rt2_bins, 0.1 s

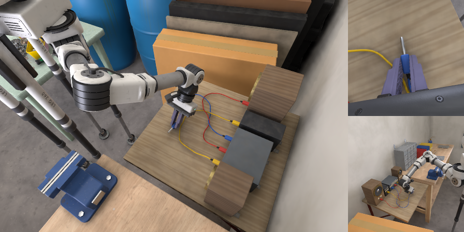R 652 -82 32, -22 -47 -85, -91 41 1, 13. Camera 810 -495 735, -20 53 -82, 96 27 -6

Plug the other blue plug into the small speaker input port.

0 132 120 138 128 128 151 255
